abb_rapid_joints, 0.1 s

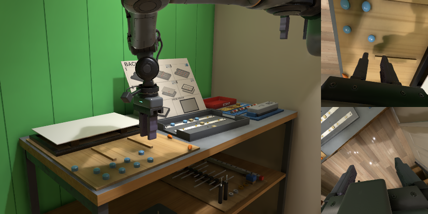R joints 149 20 -114 128 -52 43 -159, 318 -55 369, 0 0 -100, 0 -100 0, 94. L joints 85 95 -108 114 -68 -9 37, 293 510 62, 0 0 -100, 94 35 0, 30. Torso joints 603. Base. Camera -516 736 342, 93 -31 -22, -31 -95 0
T_ROB_R: MoveAbsJ [149.4,19.6,-113.8,127.9,-52.2,42.5,-159.0], vmax, fine, tool0;
T_ROB_R: g_MoveTo 94.0;
T_ROB_L: MoveAbsJ [85.3,94.9,-108.5,113.9,-68.3,-8.7,37.5], vmax, fine, tool0;
T_ROB_L: g_MoveTo 30.3;
Set_torso [602.6];
Set_base [0.0,0.0,0.0];

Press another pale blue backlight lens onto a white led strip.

T_ROB_R: MoveAbsJ [149.5,19.6,-113.8,127.7,-52.3,42.7,-159.1], vmax, fine, tool0;
T_ROB_L: MoveAbsJ [86.0,99.1,-110.9,112.8,-66.4,-8.7,32.0], vmax, fine, tool0;
Set_base [0.0,-0.1,0.0];
